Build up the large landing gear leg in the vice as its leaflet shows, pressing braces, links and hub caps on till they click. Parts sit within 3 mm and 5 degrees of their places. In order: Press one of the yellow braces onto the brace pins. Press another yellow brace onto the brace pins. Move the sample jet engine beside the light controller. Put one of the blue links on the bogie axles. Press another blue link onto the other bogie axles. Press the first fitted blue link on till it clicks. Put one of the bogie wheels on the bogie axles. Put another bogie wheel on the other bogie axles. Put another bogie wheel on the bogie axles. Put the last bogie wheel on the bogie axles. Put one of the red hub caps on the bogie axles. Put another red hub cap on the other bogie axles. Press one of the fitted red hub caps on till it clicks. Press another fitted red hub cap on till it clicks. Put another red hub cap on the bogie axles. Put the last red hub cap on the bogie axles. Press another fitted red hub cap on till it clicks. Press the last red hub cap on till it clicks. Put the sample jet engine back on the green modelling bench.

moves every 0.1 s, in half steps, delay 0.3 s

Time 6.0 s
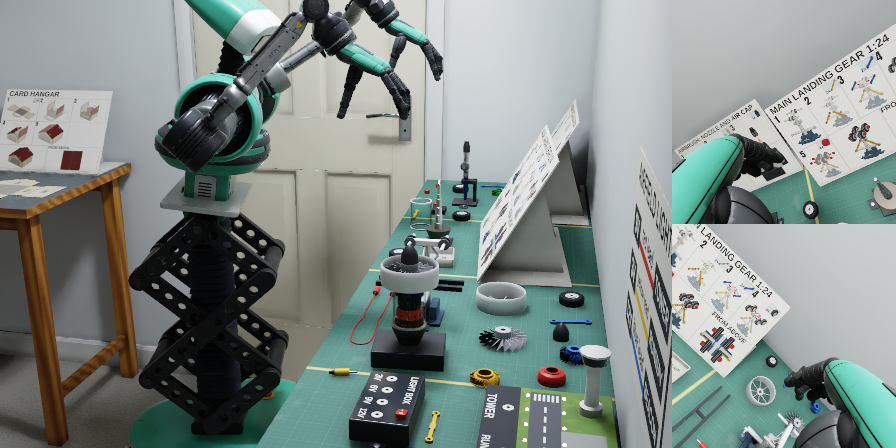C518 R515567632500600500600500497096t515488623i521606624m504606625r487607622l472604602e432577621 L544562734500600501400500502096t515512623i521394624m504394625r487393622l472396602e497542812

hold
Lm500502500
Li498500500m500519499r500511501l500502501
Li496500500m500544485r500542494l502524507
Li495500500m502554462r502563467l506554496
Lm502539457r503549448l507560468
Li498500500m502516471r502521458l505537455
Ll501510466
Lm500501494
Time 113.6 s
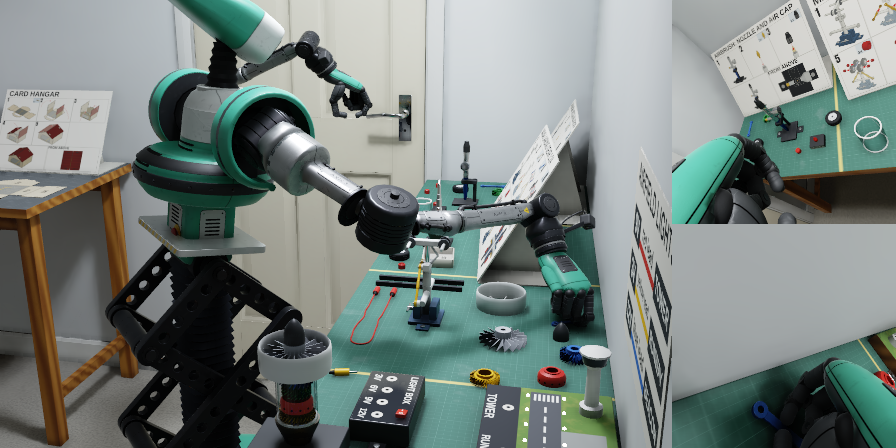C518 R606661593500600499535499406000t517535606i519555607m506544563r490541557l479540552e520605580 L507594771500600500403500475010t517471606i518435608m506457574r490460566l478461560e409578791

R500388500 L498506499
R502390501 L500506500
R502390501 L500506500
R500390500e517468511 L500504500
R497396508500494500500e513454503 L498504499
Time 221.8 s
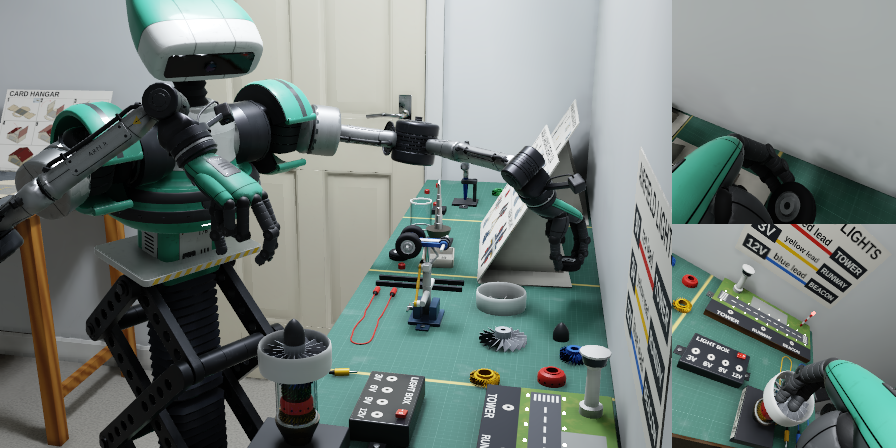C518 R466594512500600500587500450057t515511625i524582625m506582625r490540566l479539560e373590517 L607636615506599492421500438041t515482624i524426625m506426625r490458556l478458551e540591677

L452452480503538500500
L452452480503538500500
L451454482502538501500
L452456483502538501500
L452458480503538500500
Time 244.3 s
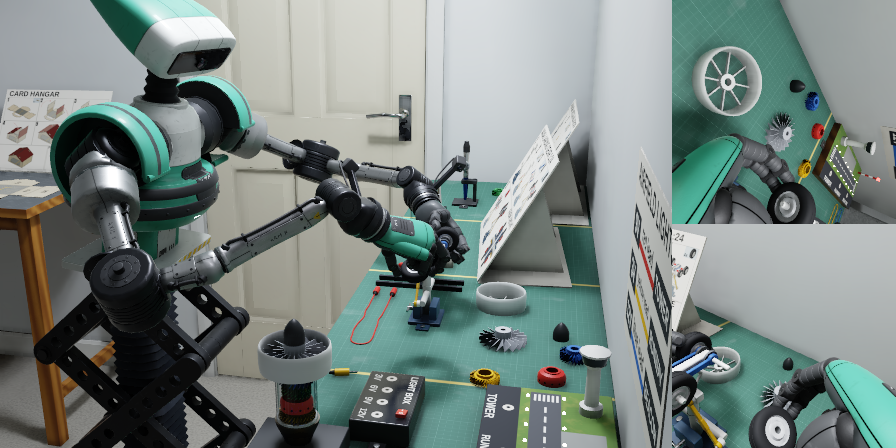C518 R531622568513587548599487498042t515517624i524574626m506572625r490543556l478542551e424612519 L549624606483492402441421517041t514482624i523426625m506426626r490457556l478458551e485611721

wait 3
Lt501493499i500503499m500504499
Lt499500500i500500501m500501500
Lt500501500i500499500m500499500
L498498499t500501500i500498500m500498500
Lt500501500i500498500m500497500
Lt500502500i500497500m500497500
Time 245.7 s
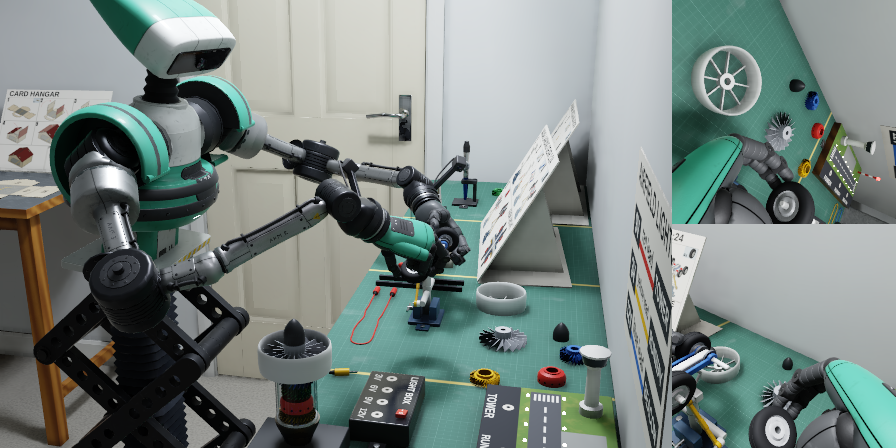C518 R531622567513587548599487498042t515517624i524574626m506572625r490543556l478542551e424612519 L549624606483492402441421517053t514487624i524420625m506419626r490458558l478459552e485611721

Lr500499503l500500502
Lr500500502
Lr500500502
Ll501500501
hold
hold
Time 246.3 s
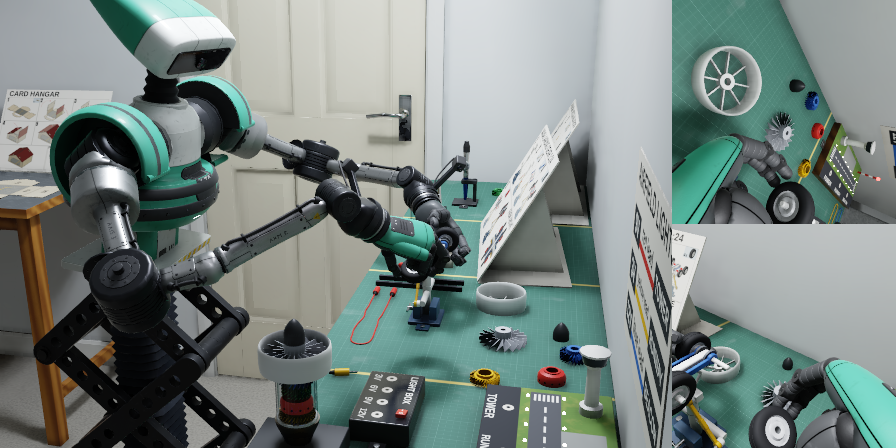C518 R531622568513587548599487498042t515517624i524574626m506572625r490543556l478542551e424612519 L549624606483492402441421517056t515489624i524418625m506418625r490460565l478460558e485611721

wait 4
R500492500511506509500 L509498540504502495500
R501484498522512514500 L519496576506506489500
R502482497525514517500 L516496571510510480500
R501486498526514518500 L507496543514514473500
R505490497526514518500 L503494525516514470500
R505496497526514518500 L502494517518514471500
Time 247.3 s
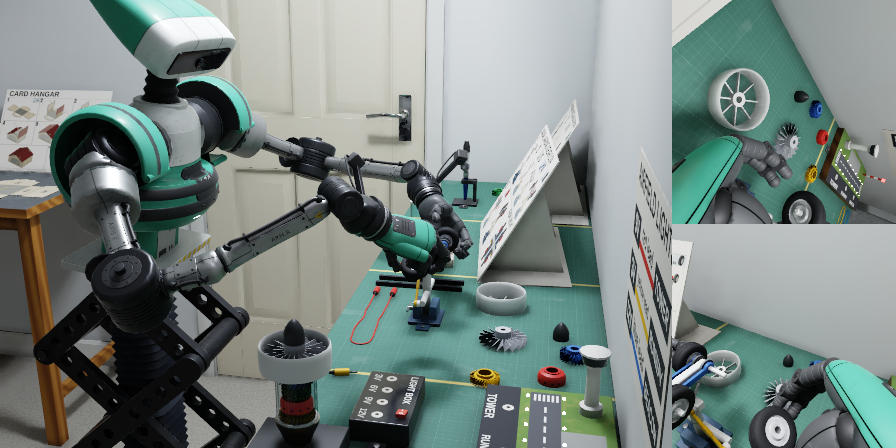C518 R531620568510582556599494491042t515517624i524574626m506572625r490543556l478542551e425612519 L551624616480496402437424516056t515489624i524418625m506418625r490460566l479460559e483610725

R507500498525514517500 L500494513518514471500
R508504499525514517500 L499494514516516470500
R510504500526514518500 L497494513516516470500
R508506499526514518500 L499494512519514469500
R508508499525514517500 L497496510518514471500
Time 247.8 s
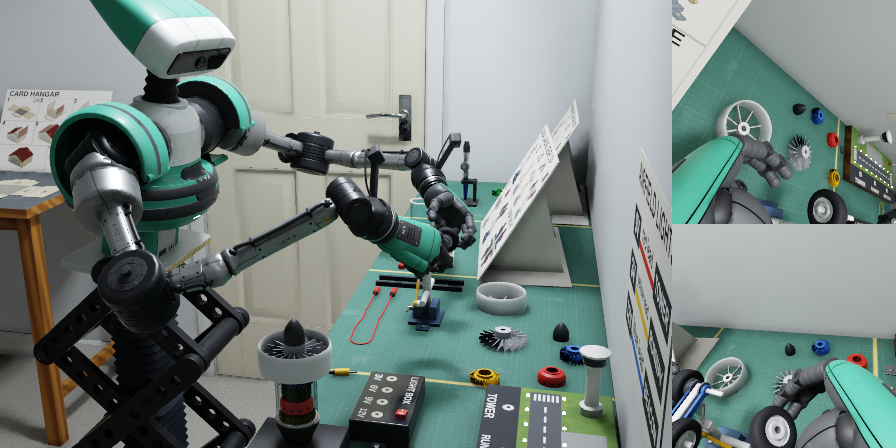C518 R532618568505568573597515479042t515517624i524574626m506572625r490543556l478542551e427613520 L551623622468518407421441515056t515489624i524418625m506418625r490460566l479460559e483607728

R508510499525514517500 L495494509516516470500
R510510500526514518500 L497494510516516470500
R510510500526514518500 L496494512516514470500
R510510500525514517500 L496494512518514471500
R509510502525514517500 L495494509518514471500
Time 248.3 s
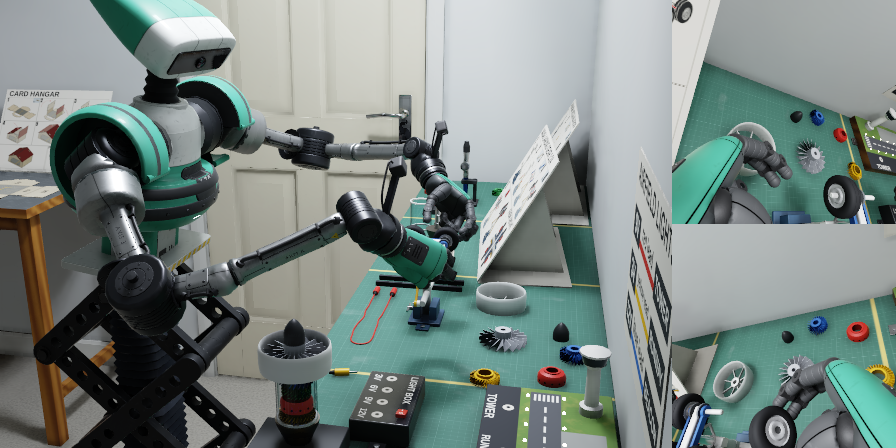C518 R535620568506549587589536473042t515517624i524574626m506572625r490543556l478542551e429615523 L550623626464542417409463520056t515489624i524418625m506418625r490460566l479460559e483605729

R508510503526514518500 L495494509516514470500e500482510
R508510506526514518500 L494496511516514470500
R510508510525514517500 L496496512516516470500
R510506516526514515500 L494496511518516471500
R510508526528516517500 L494496511518514471500
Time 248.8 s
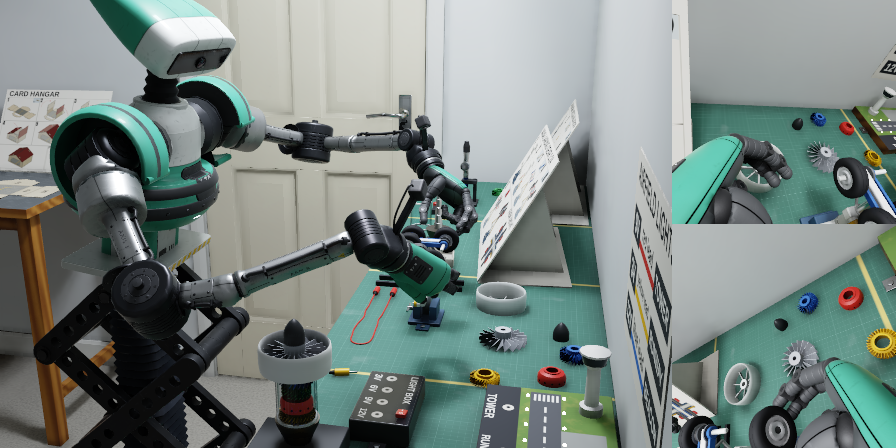C518 R538622569511528595578557474042t515517624i524574626m506572625r490543556l478542551e430618525 L550623629469564430405485528056t515489624i524418625m506418625r490460566l479460559e483601731

R510508536526514518500 L493496509516514470500
R511504544523512516500 L494496511516514470500
R511502547520512513500 L494496511517514472500
R507502531511508509500 L495498506511510483500
R501500511
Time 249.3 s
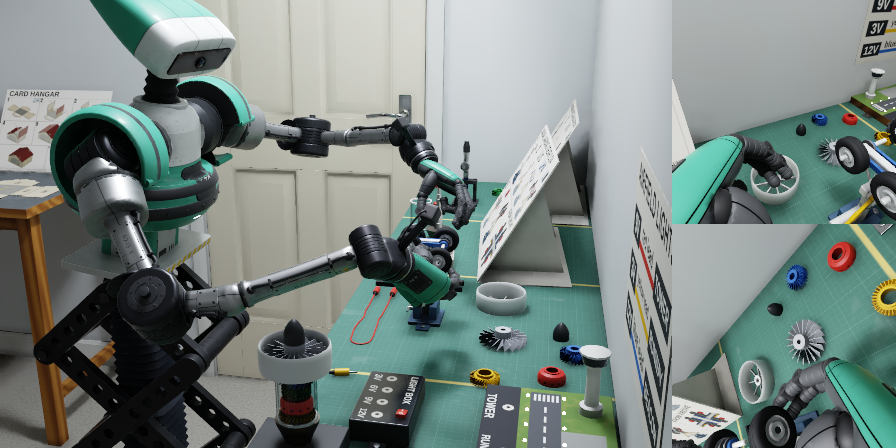C518 R541623576521506598564574481042t515517624i524574626m506572625r490543556l478542551e431622529 L549622633481582445409506541056t515489624i524418625m506418625r490460566l479460559e482598733

hold
hold
R500498510503502500500
R500498520506504499500
R499498517i499494498m501496498
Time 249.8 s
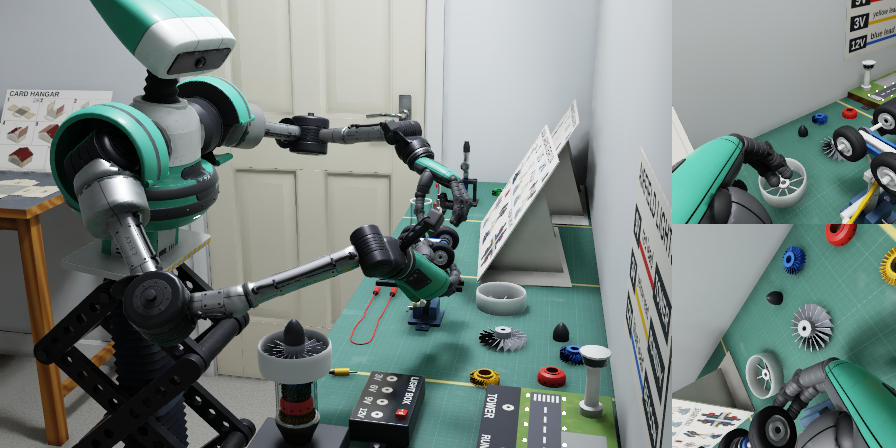C518 R542623581526501597560579484042t515517624i524574626m506572625r490543556l478542551e432624531 L548622634487587452412512546056t515489624i524418625m506418625r490460566l479460559e481597735

hold
hold
Rt500512498i499494499m500495499
Rt501514498i499493499m500494499
R499498504501500498500t501516498i499492499
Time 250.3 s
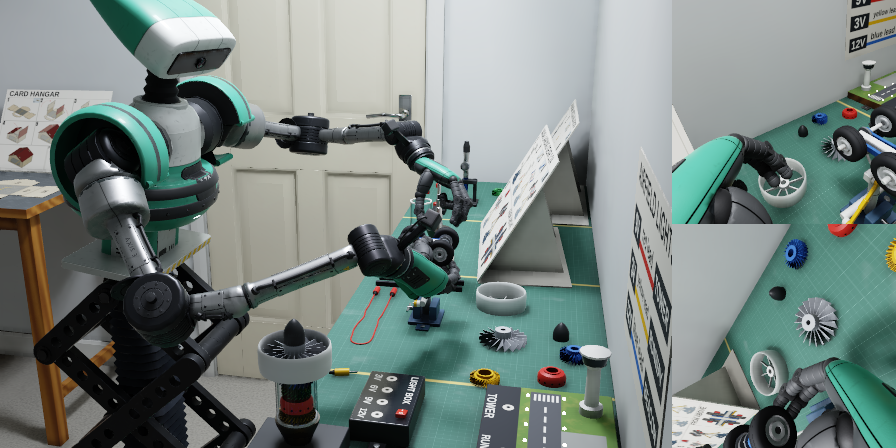C518 R543623584527498596560579484042t515517625i524573625m506572625r490543556l478542551e431625532 L548622634487586452412512546056t515489624i524418625m506418625r490460566l479460559e481597735

R501498508
R501500511m500493498
R504500511t501510499i499493499m500495499
R504500511
R503500510
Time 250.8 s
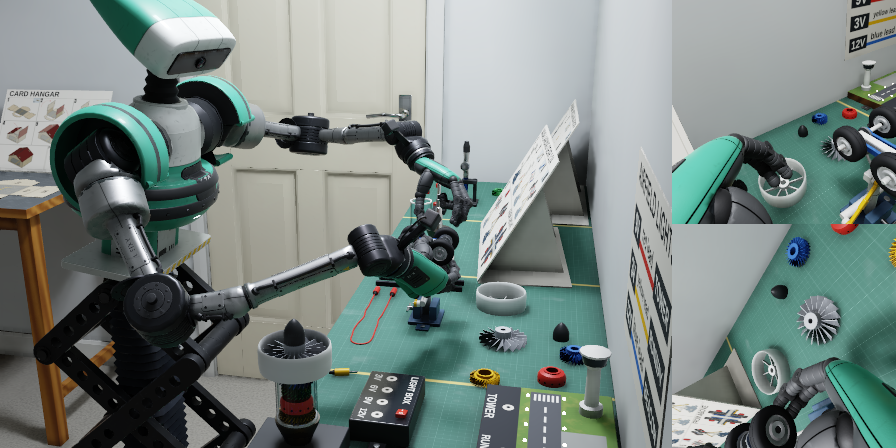C518 R543622585527498596560578485041t515518625i524574625m507573625r490543556l478542551e431626532 L548622634487586452412512546056t515489624i524418625m506418625r490460566l479460559e481597735

R501498511t501511498i499494499e502496497
R501498511
R503500510 L500498500
R503500510
R501500511
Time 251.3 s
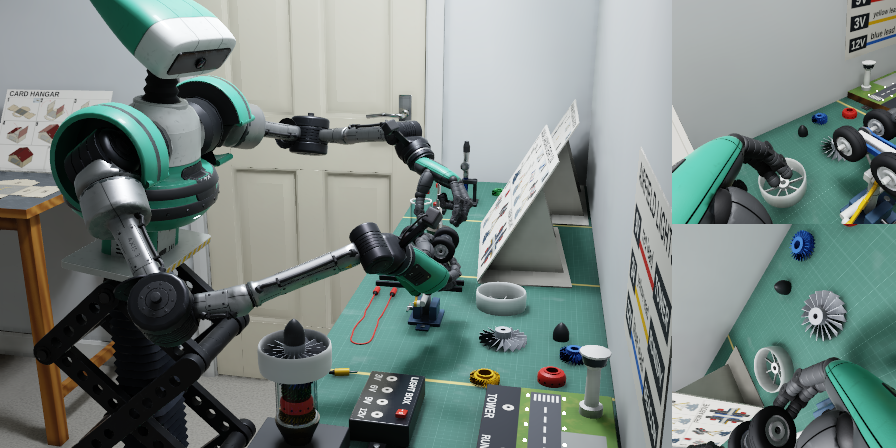C518 R543623588527498596560578485041t515517625i524574625m507572625r490543556l478542551e432626533 L548622634487586452412512546056t515489624i524418625m506418625r490460566l479460559e481597735

R503498512
R503498512
R503500510
R501500506
hold
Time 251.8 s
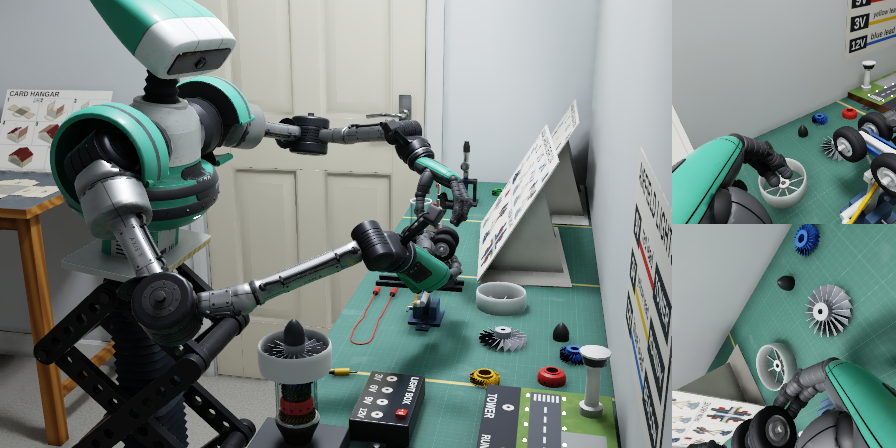C518 R544623591527498596560578485041t515517624i523574625m507572625r490543556l478542551e433626534 L548622634487586452412512546056t515489624i524418625m506418625r490460566l479460559e481597735

Rt501514498i499493499m500495498
Rt501515498i499492499m500494498
Rt500512499i499494499m500495499
Rt500504500i500498500m500499500
Rt500499500i500501500m500501500
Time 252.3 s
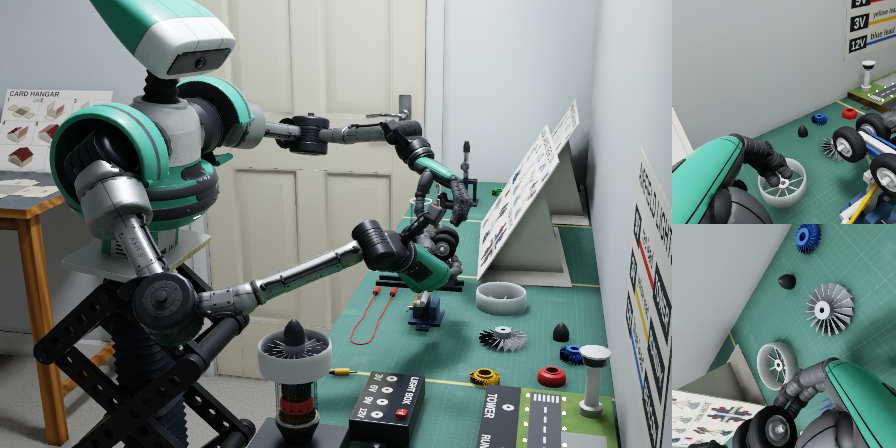C518 R545623591527498596560578485041t515517624i523574625m507572625r490543556l478542551e434626534 L548622634487587452412512546056t515489624i524418625m506418625r490460566l479460559e481597735

Rt500499500i500502500m500502500
Rt500498500i500502500m500502500
Rt500498500i500502500m500503500
Rt500495500i500506500m500507500r500499501l500499501
Rt500497500i500506500m500507500r500499502
Rr500498506l501498505
Rr500499504l501499503
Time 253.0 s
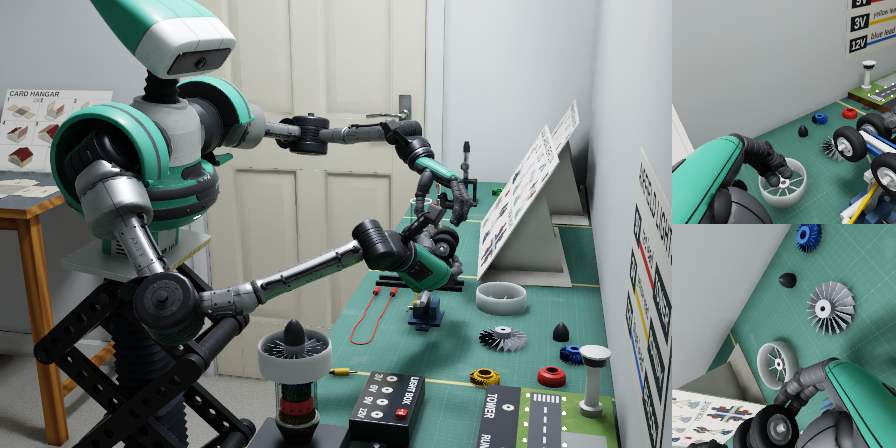C518 R545623592527498596560578485047t515514625i524576626m507575625r490543556l478542551e434626534 L548622634487586452412512546056t515489624i524418625m506418625r490460566l479460559e481597735

Rr500499507l501499505
Rl500499504
Rr500499503l500499504
Rr500500502
hold
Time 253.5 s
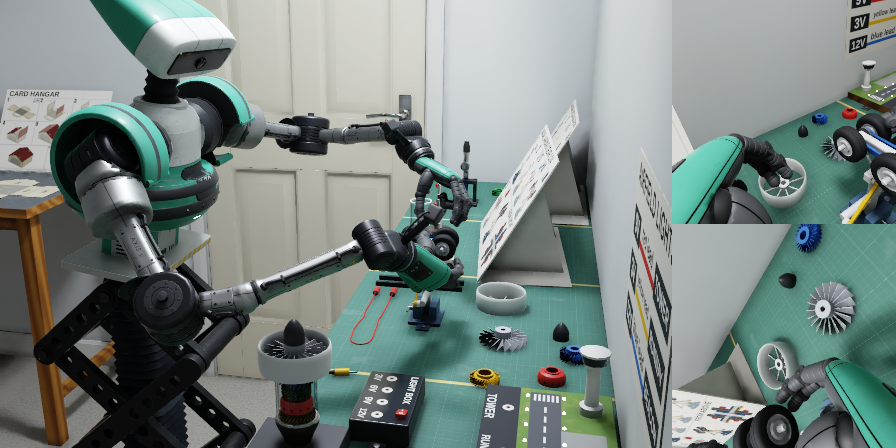C518 R545623592527498596560578485056t515511625i524582625m507582625r490541562l479540556e434626534 L548622634487586452412512546056t515489624i524418625m506418625r490460566l479460559e481597735

hold
R485496460496498499500t500505500i500494500m500495500 L495490506504500498500t500494500i500506500m500505500
R474490423488494496500t500511500i500489500m500489500 L490482513508500496500t500489500i500511500m500511500
R470482425479488494500t500503500i500498500m500499500r500500499 L487478513510500497500t500496500i500502500m500502500
R471476449473484492500t500508498i500497499m500497499r500500498l501500498 L487478513510500497500i500501500m500501500
R473474466469482488500t500503500i500497500m500497500r499500500l501500500 L490478515510500497500t500497500i500503500m500504500
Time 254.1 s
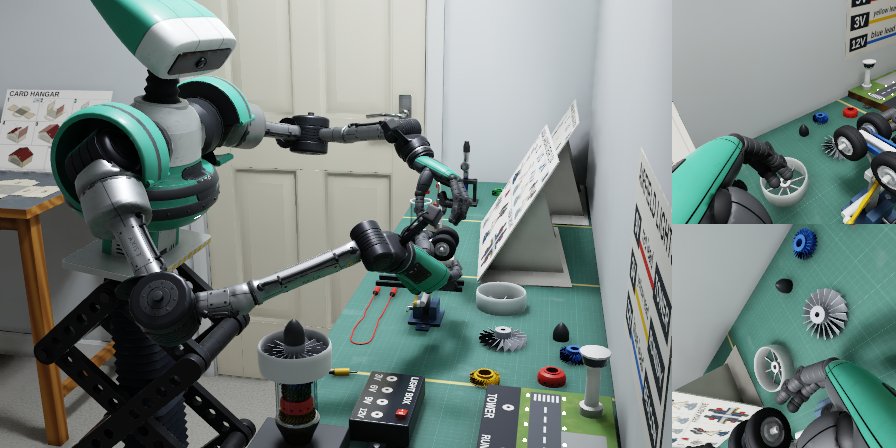C518 R543622586527500596561578483050t515514625i524579626m507579625r490540566l478539559e433625533 L548621635487588453412512547050t515486624i524422625m506421625r490460566l479460559e481597735

R475474477467480490500t500504500r500500501l500500501 L492478517510500497500t500496500m500505500
R475476480467480490500t500500501i500499500m500500501r500500501l500500501 L489478514510500497500t500496500m500504500
R476474479467480490500t500507499i500497499m500497499r500500499l500500499 L487478513510500497500t500495499i500503499m500502499r500500499
R475474480469482491500t500501500i500499500m500499500r500499500l501500500 L489478514510500497500t500499500i500501500m500501500r499500500
R475474483469482491500t500499500r500500501l500500501 L489478514510502497500
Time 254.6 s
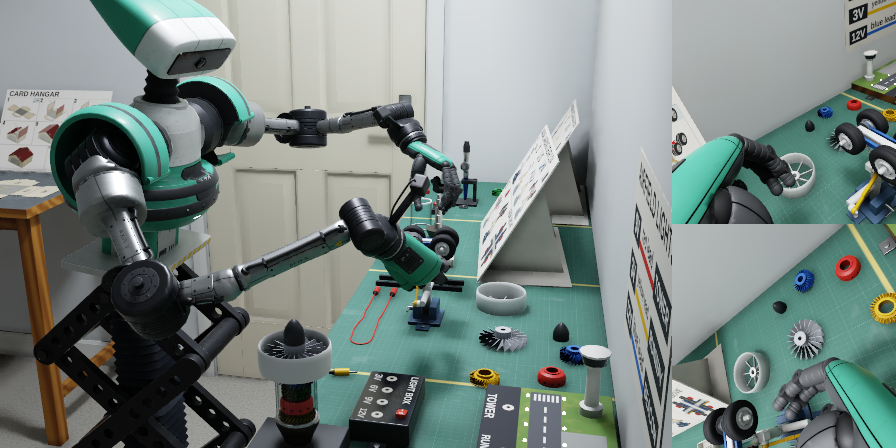C518 R535617575513524596570566474036t515522624i524572626m507572625r490540566l479539560e430618525 L545615640490592461413511547036t515479624i524428625m506428625r490460566l479460559e480593737

R477476484467480490500r500500501l500500501 L489480514510502497500i500499500
R477476484467480490500 L489480514510500497500i500499500
R475476483469482491500 L489480514510500497500r501500500
R474476482469482491500 L489480514511500499500
R475476483469482488500 L489480514511500499500
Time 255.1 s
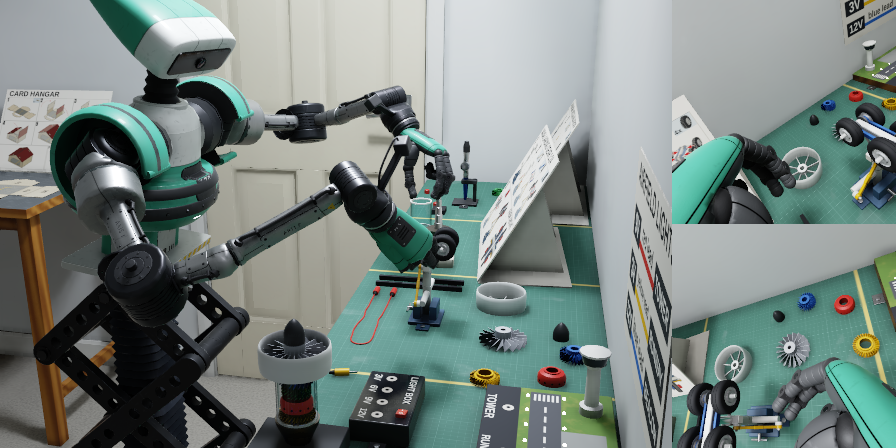C518 R528612569500551586581551470034t515523624i524571625m507572625r490540566l479539560e430610520 L542610644492595470413509549034t515478624i524429625m506429625r489460566l479460559e480590738

R474476485467482490500 L489482514510500497500
R474476485469480491500 L490482515510500497500
R474476485469480491500 L490480515510500497500
R474476485469482491500 L489482514510502497500
R474476485467482490500 L489482514510502497500
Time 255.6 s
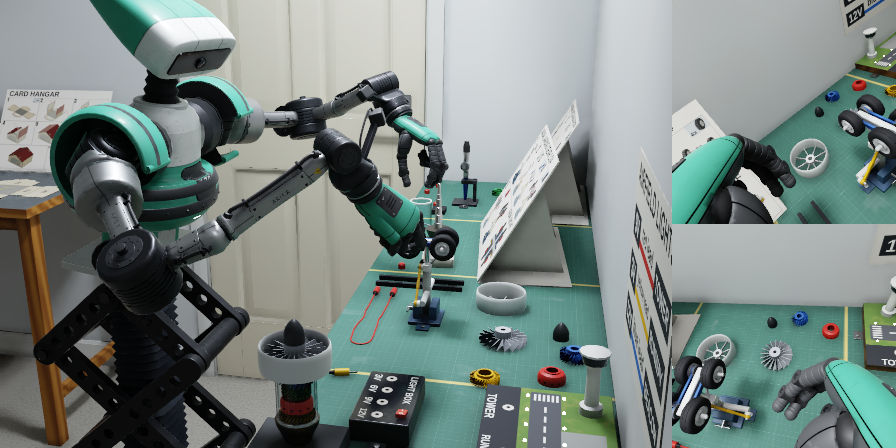C518 R521607564494575566590533471034t515522624i524571625m507572625r490540566l479539560e429604517 L539605648495598478413506549034t515478624i524429625m506429625r490460566l479460559e479588739

R474478487467482490500 L489482514510500497500
R473478486469482491500 L489482514510500497500
R473478486469480491500 L489482514510500497500
R474478485469480491500 L489484514511500499500
R474478485469482491500 L489484514511500499500
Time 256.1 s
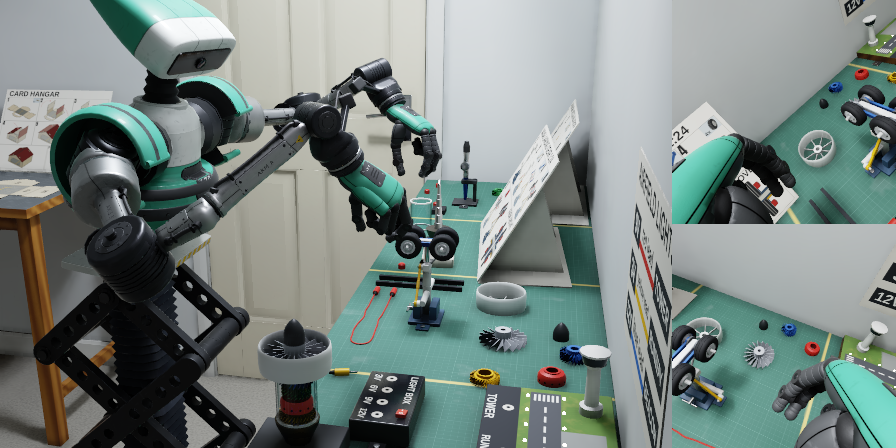C518 R513601559492591540596517479034t515522624i524571625m507572625r490540566l479539560e427598514 L537600652497599487413504550034t515478624i524429625m506429625r490460566l479460559e479585740

R473478486469482488500 L490482513510500497500
R473480486469482488500 L489482514510500497500
R473482486471482492500e477478490 L489484514510500497500
R483488492482490496500 L494490508
R494496498494496498500
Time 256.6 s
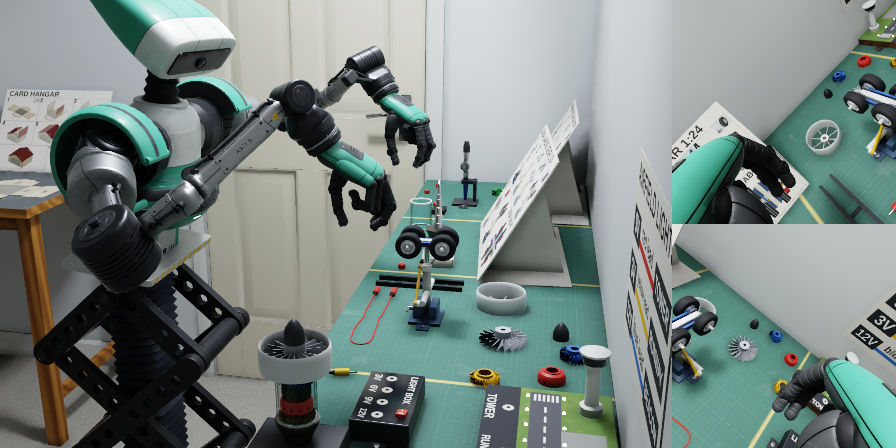C518 R506596554498599511600503493034t515522624i524571625m507572625r490540566l479539560e423593511 L534596656499600496413501550034t515478624i524429625m506429625r490460566l479460559e479583740

R500500500
hold
hold
hold
hold
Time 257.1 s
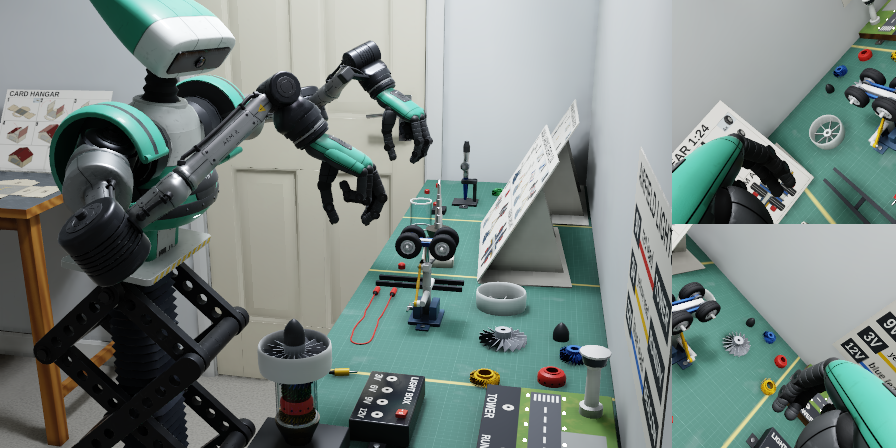C518 R504594552500600499600500500034t515522624i524571625m507572625r490540566l479539560e420590510 L533594658500600500413500550034t515478624i524429625m506429625r490460566l479460559e479582740

R499500502
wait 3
B501502502
B502508506
B505516512
B508525518
B510534524
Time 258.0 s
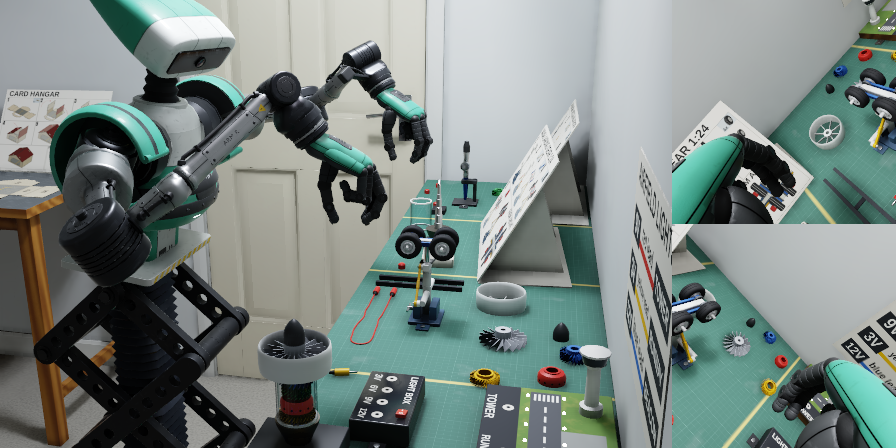C518 R504594552500600499600500500034t515522624i524571625m507572625r490540566l479539560e420590510 L533594658500600500413500550034t515478624i524429625m506429625r490460566l479460559e479582740

B511542530
B513549535
B515555539
B516559543
B517563546
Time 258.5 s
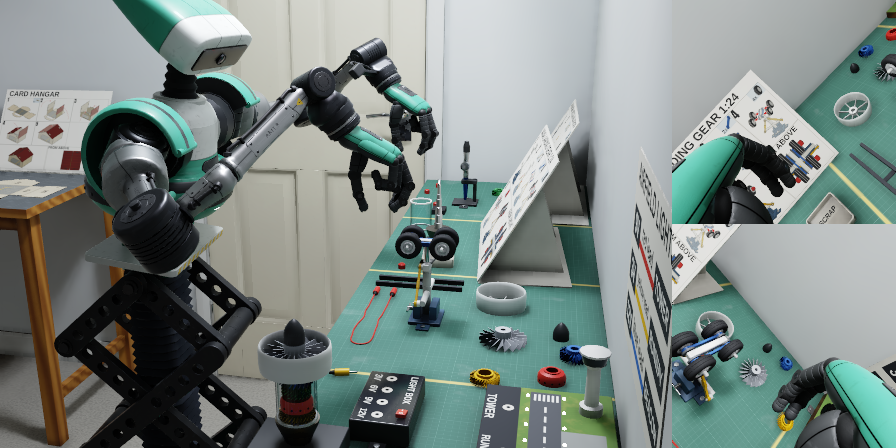C518 R518594573500600500600500508034t515522624i524571625m507572625r490540566l479539560e437590525 L539594681500600500410500543034t515478624i524429625m506429625r490460566l479460559e479582759

B518566547
B518568548
B517568549
B517567549
L496498499 B517565547
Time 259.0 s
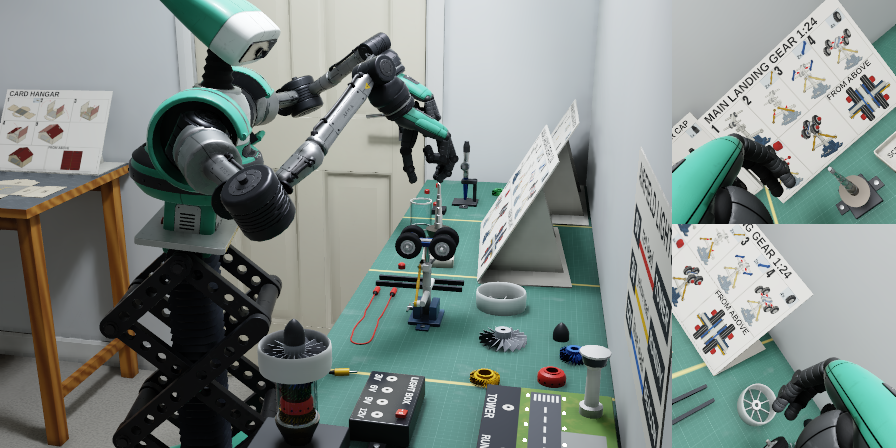C518 R542594622500600500597500524034t515522624i524571625m507572625r490540566l479539560e471590562 L546594732500600500404500528034t515478624i524429625m506429625r490460566l479460559e474582800

B517562544
B516557540
B514551537
B512544532
B510537527
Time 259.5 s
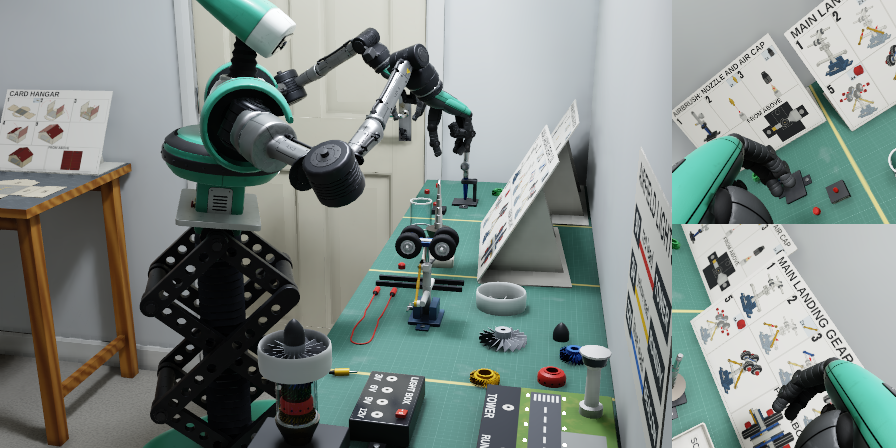C518 R559594680500600499591500540034t515522624i524571625m507572625r490540566l479539560e499590607 L543594789500600500401500511034t515478624i524429625m506429625r490460566l479460559e460582842

B508529521
B506520515
B504511508
hold
R501500493
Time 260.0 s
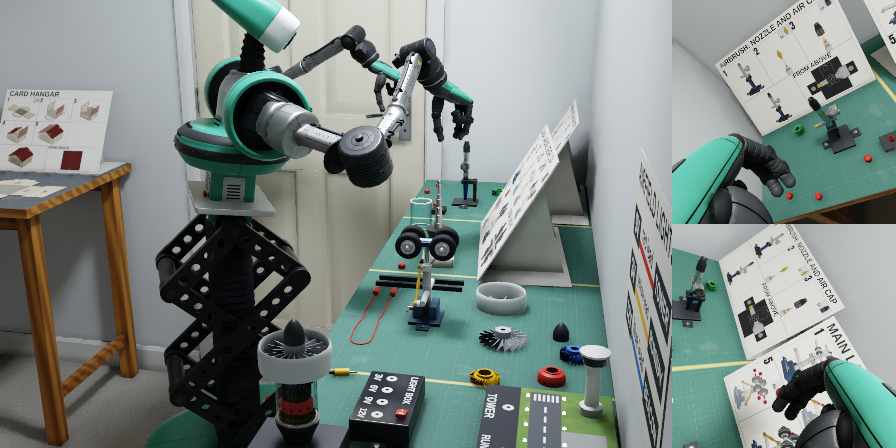C518 R564594718501600499586500550034t515522624i524571625m507572625r490540566l479539560e513590639 L536594824500600499400500499034t515478624i524429625m506429625r490460566l479460559e448582867

hold
hold
hold
hold
hold
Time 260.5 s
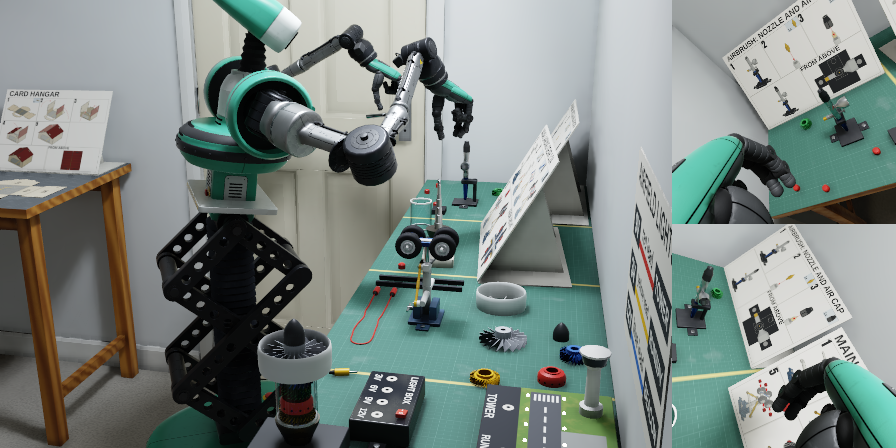C518 R565594722501600500586500552034t515522624i524571625m507572625r490540566l479539560e515590643 L535594828500600500400500498034t515478624i524429625m506429625r490460566l479460559e446582871

hold
L523528516500496500500
L548560536500490500500
L558574543500488500500
L558572543500490500500
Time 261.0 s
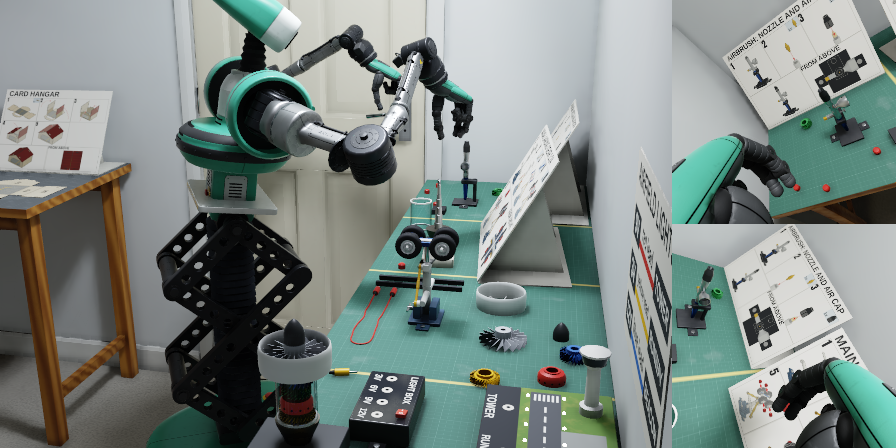C518 R565594722501600500586500552034t515522624i524571625m507572625r490540566l479539560e515590643 L535594828500600500400500498034t515478624i524429625m506429625r490460566l479460559e446582870

L558570540500490500500
L558570540501488498500
L558570543501488498500
L558572543501488498500
L558572543501488498500
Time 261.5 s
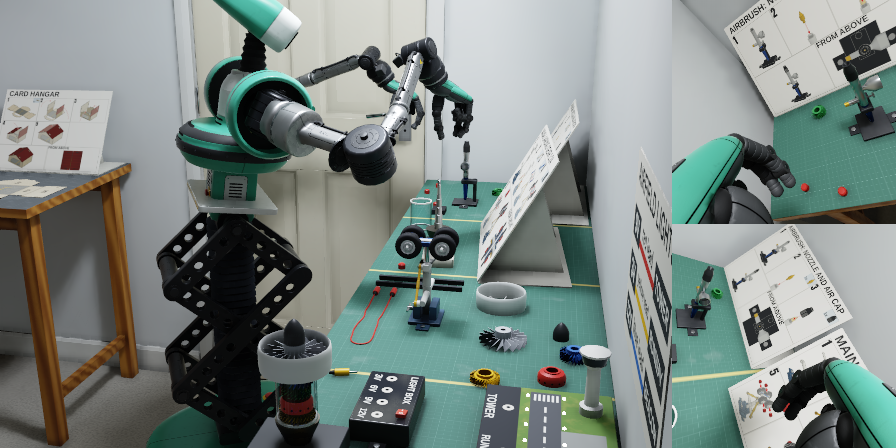C518 R565594722501600500586500552034t515522624i524571625m507572625r490540566l479539560e515590643 L549612838499600499401499489034t515478624i524429625m506429625r490460566l479460559e451588869

L558572540501488498500e534520483
L558570540500488497500e536518480
L553564539500490497500
L533542526501494498500
hold
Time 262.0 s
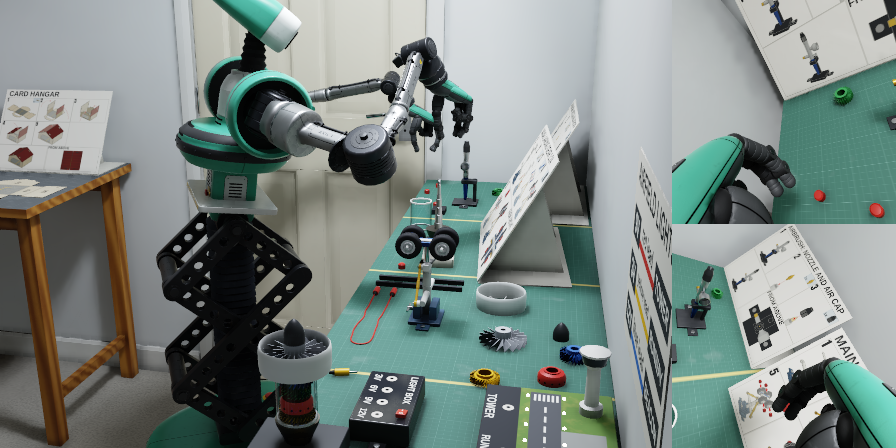C518 R565594722501600500586500552034t515522624i524571625m507572625r490540566l479539560e515590643 L565631849499600500402499479034t515478624i524429625m506429625r490460566l479460559e459594865

L502500501
hold
L500504497
L504530488
L507558478
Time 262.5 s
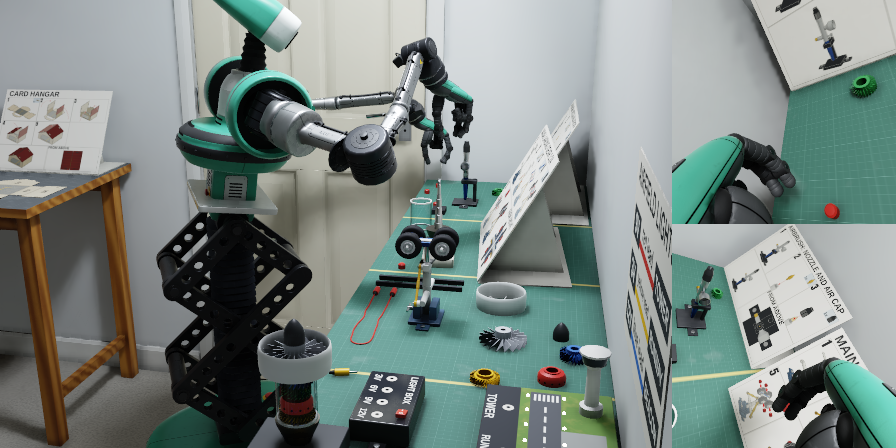C518 R565594722501600500586500552034t515522624i524571625m507572625r490540566l479539560e515590643 L572640855500600500403499474034t515478624i524429625m506429625r490460566l479460559e465597861

L505562481
L502550491
L501536498
L500526500
L498512499
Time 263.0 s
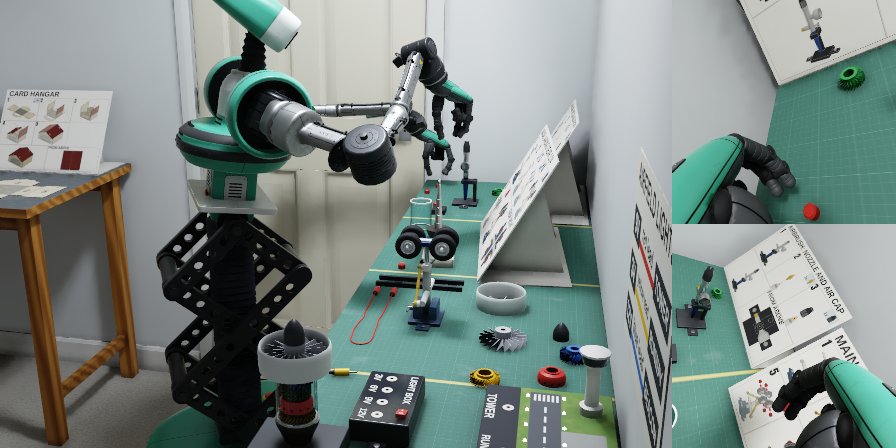C518 R565594722501600500586500552034t515522624i524571625m507572625r490540566l479539560e515590643 L573650851499600500403499474034t515478624i524429625m506429625r490460566l479460559e466601859

L498504499
L500500500
hold
hold
L500502500
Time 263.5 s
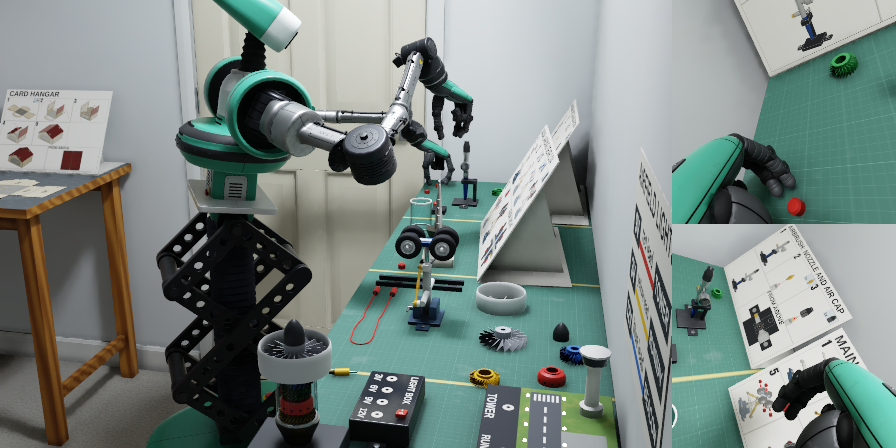C518 R565594722501600500586500552034t515522624i524571625m507572625r490540566l479539560e515590643 L573656851500600500403500474034t515478624i524429625m506429625r490460566l479460559e466603859

L500506500
L500510500
L499510502
L499508502
L499500502
hold
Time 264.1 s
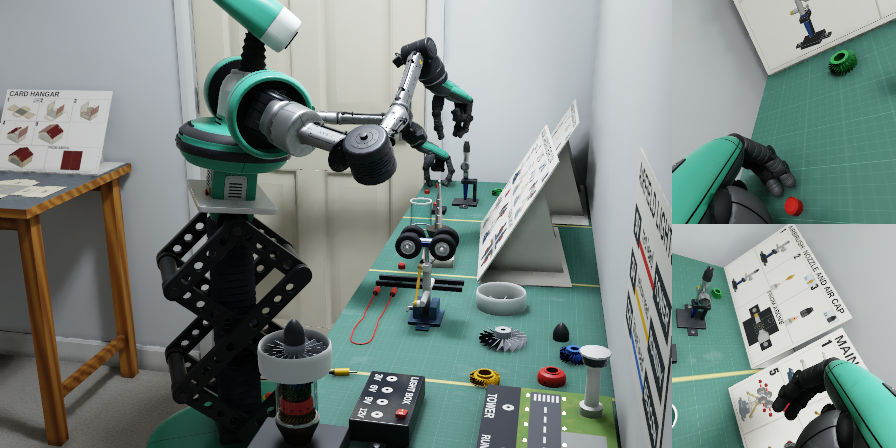C518 R565594722501600500586500552034t515522624i524571625m507572625r490540566l479539560e515590643 L573658851500600500403500474034t515478624i524429625m506429625r490460566l479460559e466604858

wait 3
Lt499499500
hold
L499498502
Lt500495500i500504500m500504500
Lt500495500i500505500m500505500
L501498498t500495500i500505500m500505500
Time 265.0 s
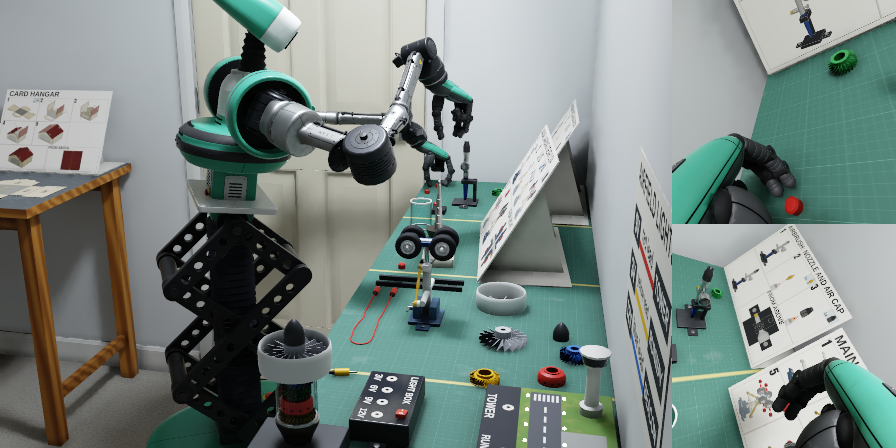C518 R565594722501600500586500552034t515522624i524571625m507572625r490540566l479539560e515590643 L573658851500600500403500474034t515478625i524429625m506429625r490460566l479460559e466604858

Lt500495500i500505500m500505500
Lt500496500i500505500m500505500
Lt500496500i500505500m500505500
Lt500495500i500505500m500505500
Lt500495500i500505500m500505500
